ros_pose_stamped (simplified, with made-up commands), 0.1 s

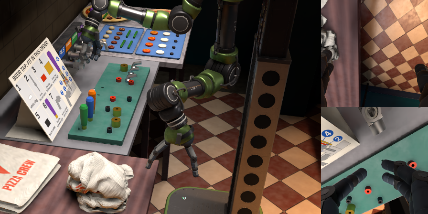R 620 -131 142, -1 -3 -100, -42 -91 3, 23, tips 0 -21 146, 12 20 147, -12 19 146. L 183 516 102, 10 17 -98, -100 -1 -10, 126, tips 0 75 145, 12 -74 147, -12 -74 147. Base. Camera 107 1697 994, 9 -86 -50, -99 -14 6
right_pose: {position: {x: 0.6203, y: -0.1314, z: 0.1423}, orientation: {x: 0.976, y: -0.216, z: 0.001, w: 0.017}}
right_gripper: {position: 0.0229}
right_thumb: {thumb_x: 0.0000, thumb_y: -0.0206, thumb_z: 0.1455}
right_index: {index_x: 0.0115, index_y: 0.0195, index_z: 0.1468}
right_middle: {middle_x: -0.0115, middle_y: 0.0192, middle_z: 0.1465}
left_pose: {position: {x: 0.1831, y: 0.5161, z: 0.1023}, orientation: {x: -0.709, y: 0.698, z: 0.025, w: 0.094}}
left_gripper: {position: 0.1261}
left_thumb: {thumb_x: 0.0000, thumb_y: 0.0752, thumb_z: 0.1454}
left_index: {index_x: 0.0115, index_y: -0.0741, index_z: 0.1465}
left_middle: {middle_x: -0.0115, middle_y: -0.0741, middle_z: 0.1465}
base: {forward: 0.0000, left: 0.0000, turn_left: 0.000}

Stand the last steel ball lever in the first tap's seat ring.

right_pose: {position: {x: 0.5992, y: -0.0720, z: 0.1306}, orientation: {x: 0.976, y: -0.216, z: 0.001, w: 0.010}}
right_thumb: {thumb_x: 0.0000, thumb_y: -0.0207, thumb_z: 0.1455}
right_index: {index_x: 0.0115, index_y: 0.0201, index_z: 0.1468}
right_middle: {middle_x: -0.0115, middle_y: 0.0189, middle_z: 0.1464}
left_pose: {position: {x: 0.1830, y: 0.5161, z: 0.1024}, orientation: {x: -0.709, y: 0.698, z: 0.026, w: 0.094}}
